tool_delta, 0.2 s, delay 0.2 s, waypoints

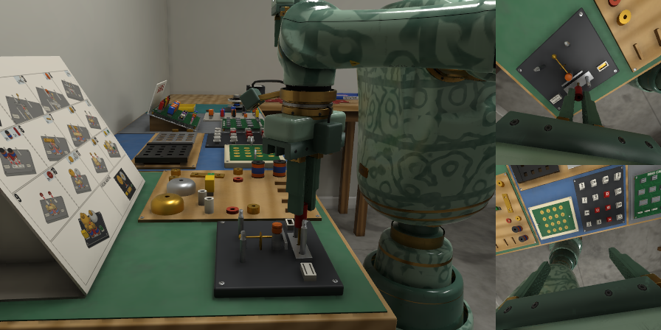R 91 -37 1145, 0 100 0, -6 0 100, 110. L 75 190 497, 0 100 0, 73 0 68, 15. Base. Camera 266, 0 27 96, 100 -1 0

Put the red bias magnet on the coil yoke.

R500500500 L501500506500499499485 B500500500
